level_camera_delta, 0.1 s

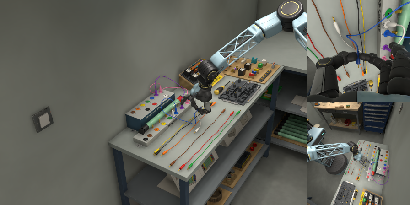R 175 1015 1540, -16 96 21, -61 -26 74, 3, tips 0 -16 158, 30 95 176, 0 11 160, -30 102 174. Base. Camera 1099, -4 52 85, 100 7 0

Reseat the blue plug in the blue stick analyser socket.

R527526485490479489497t500517489i500500500m500472479r500507495 B500500500
